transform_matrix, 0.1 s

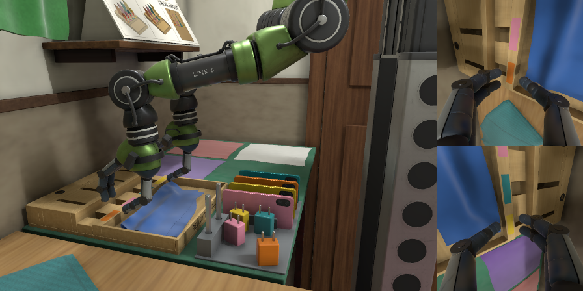R 487 70 69, 50 -9 -86, 85 -16 51, 30, tips 0 -24 145, 12 23 146, -12 23 146. L 523 265 69, 50 -9 -86, -85 15 -51, 30, tips 0 24 145, 12 -23 147, -12 -23 147. Base. Camera 224 878 350, 14 -96 -25, -99 -14 -1
right matrix: 0.184 0.845 0.501 0.487 0.983 -0.160 -0.091 0.070 0.003 0.509 -0.861 0.069; gripper: 0.030; thumb: 0.000 -0.024 0.145; index: 0.012 0.023 0.146; middle: -0.012 0.023 0.146
left matrix: -0.178 -0.846 0.503 0.523 -0.984 0.152 -0.092 0.265 0.001 -0.511 -0.859 0.069; gripper: 0.030; thumb: 0.000 0.024 0.145; index: 0.012 -0.023 0.147; middle: -0.012 -0.023 0.147
base: 0.000 0.000 0.000

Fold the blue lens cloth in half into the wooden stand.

right matrix: 0.185 0.838 0.513 0.463 0.983 -0.159 -0.094 0.073 0.003 0.521 -0.853 0.092; thumb: 0.000 -0.025 0.145
left matrix: -0.179 -0.839 0.514 0.500 -0.984 0.152 -0.094 0.268 0.001 -0.522 -0.853 0.092; thumb: 0.000 0.024 0.146; middle: -0.012 -0.022 0.147
